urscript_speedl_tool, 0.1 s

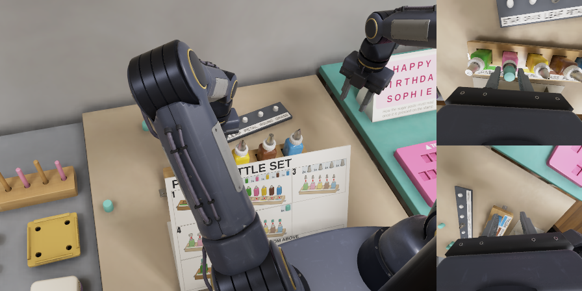R 389 719 742, 0 100 0, 73 0 -68, 47. L 31 819 646, 0 100 0, 96 0 28, 37. Base. Camera 951, 4 78 63, 100 -5 0

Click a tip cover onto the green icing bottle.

speedl(in_tool([0.000, 0.000, 0.000, 0.00, 0.00, 0.00]), a=5) # right
rq_move(146) # right
speedl(in_tool([0.000, 0.000, 0.000, 0.00, 0.00, 0.00]), a=5) # left
rq_move(169) # left
set_base([0.000, 0.000, 0.00])
